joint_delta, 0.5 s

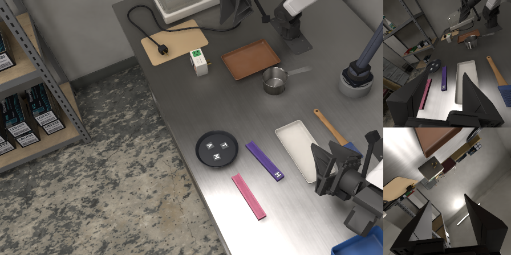R joints -61 -38 157 25 12 -24, 272 -347 121, 92 36 -16, -25 84 47, 75. L joints -27 2 132 77 17 19, 271 219 167, 29 -92 -25, -80 -9 -60, 75. Camera 681 653 1154, -11 -54 -83, -91 39 -13

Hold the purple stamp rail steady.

R600475487497548500428 L537504464461532620496
